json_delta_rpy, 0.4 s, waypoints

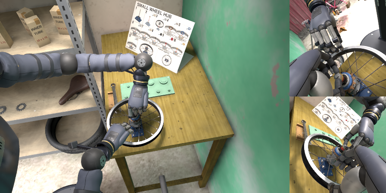R 404 165 115, 18 29 -94, 50 80 34, 40, tips 15 20 124, 21 75 125, 4 74 126, -12 75 122, -27 77 109. L 476 260 128, -10 0 -100, 34 94 -3, 4, tips 17 -33 106, 19 -59 109, 7 -45 62, -10 -43 55, -22 -42 50. Base. Camera 475 -289 897, 6 63 -77, 98 -17 -6

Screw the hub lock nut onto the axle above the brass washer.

{"right": {"position": {"x": -0.3, "y": -0.1, "z": -0.1}, "rotation": {"roll": -0.2, "pitch": -0.2, "yaw": -0.5}, "grip": 0.42, "thumb": {"thumb_x": 0.0, "thumb_y": -0.9, "thumb_z": 0.3}, "index": {"index_x": 0.0, "index_y": 0.2, "index_z": -0.1}, "middle": {"middle_x": 0.0, "middle_y": -0.2, "middle_z": -0.3}, "ring": {"ring_x": 0.1, "ring_y": -0.6, "ring_z": 0.0}, "little": {"little_x": 0.1, "little_y": 0.2, "little_z": 0.0}}, "left": {"position": {"x": 0.5, "y": 1.4, "z": 3.7}, "rotation": {"roll": 0.5, "pitch": -0.8, "yaw": 27.7}, "grip": 0.12, "thumb": {"thumb_x": 0.8, "thumb_y": 6.1, "thumb_z": 0.8}, "index": {"index_x": 1.7, "index_y": -5.3, "index_z": 0.1}, "middle": {"middle_x": 0.0, "middle_y": 0.0, "middle_z": -0.1}, "ring": {"ring_x": -0.2, "ring_y": -0.3, "ring_z": -0.1}, "little": {"little_x": 0.8, "little_y": 1.0, "little_z": 0.8}}, "base": {"forward": 0.3, "left": 0.1, "turn_left": 0.0}}
